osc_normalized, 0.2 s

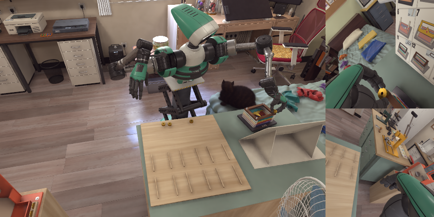R 326 -450 309, 0 0 -100, 76 -65 0, 96, tips 15 -12 123, 21 106 124, 4 106 125, -13 107 122, -28 104 102. L 587 295 103, 0 0 -100, -39 -92 -1, 17, tips 16 -30 124, 23 -62 125, 6 -61 125, -10 -43 56, -22 -42 51. Base. Camera 1133 -711 925, -68 32 -66, 42 91 0

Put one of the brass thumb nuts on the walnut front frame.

[0.000, 0.000, 0.000, 0.000, 0.000, 0.000, -1.00, 0.000, 0.000, 0.000, 0.000, 0.000, 0.000, 0.000, 0.000, 0.000, 0.000, 0.000, 0.000, 0.000, 0.000, 0.000, 0.000, 0.000, 0.000, 0.005, 0.002, -0.576, 0.95, 0.000, 0.000, 0.000, 0.000, 0.000, 0.000, 0.000, 0.000, 0.000, 0.000, 0.000, 0.000, 0.000, 0.000, 0.000, 0.000, 0.000, 0.000]
